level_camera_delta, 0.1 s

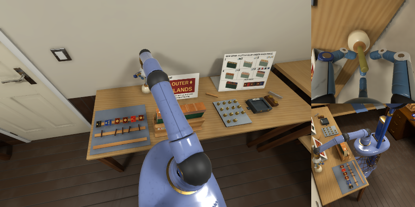R -78 680 727, -5 98 17, -16 -18 97, 35, tips 0 -26 133, 22 13 132, -22 13 132. Base. Head -10 54. Camera 1596, 0 81 59, 100 0 0

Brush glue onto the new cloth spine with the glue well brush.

R500529499500500500494t500500499i499499500m501499500 B500500500
